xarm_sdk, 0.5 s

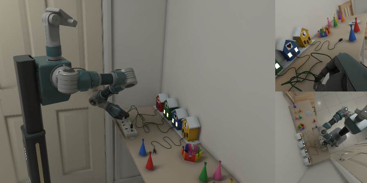R 474 -23 87, 81 -6 -59, -5 -100 3, 1, tips 17 36 125, 16 59 126, 7 45 63, -10 43 56, -22 42 51. Base. Camera -304 -1276 829, 53 77 -37, 83 -56 3
arm.set_servo_cartesian([474.2, -22.5, 86.9, 177.3, -54.1, -0.7])
arm.set_gripper_position(8)
arm.move_thumb(16.8, 35.9, 124.6)
arm.move_index(16.0, 58.6, 126.5)
arm.move_middle(6.7, 45.1, 62.7)
arm.move_ring(-9.9, 42.7, 55.8)
arm.move_little(-21.8, 41.9, 50.8)
base.move(0.0, 0.0, 0.0)

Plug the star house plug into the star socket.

arm.set_servo_cartesian([473.5, -21.5, 60.4, 169.8, -52.1, 5.3])
arm.set_gripper_position(0)
arm.move_thumb(17.0, 45.8, 121.7)
arm.move_index(17.6, 47.4, 123.1)
arm.move_middle(6.6, 44.7, 63.1)
arm.move_ring(-10.2, 42.2, 56.0)
arm.move_little(-21.4, 41.8, 51.0)
